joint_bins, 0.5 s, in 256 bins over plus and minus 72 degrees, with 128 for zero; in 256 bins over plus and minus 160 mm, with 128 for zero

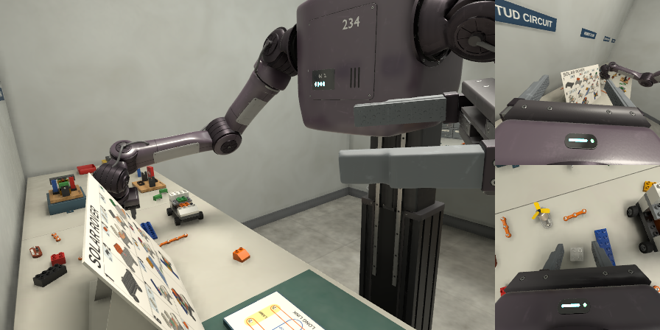R joints 21 36 -8 68 -55 -94 -30, 481 -531 865, -14 -63 -76, -98 21 0, 54. L joints -34 46 49 125 -54 38 -118, 416 275 1189, 55 -83 -7, -81 -56 16, 110. Torso joints 807. Base. Camera 625 431 1233, -52 -82 -25, -84 55 -6

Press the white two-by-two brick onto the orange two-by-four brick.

132 128 120 120 134 132 129 126 128 128 128 128 128 128 128 255 128 128 128 128
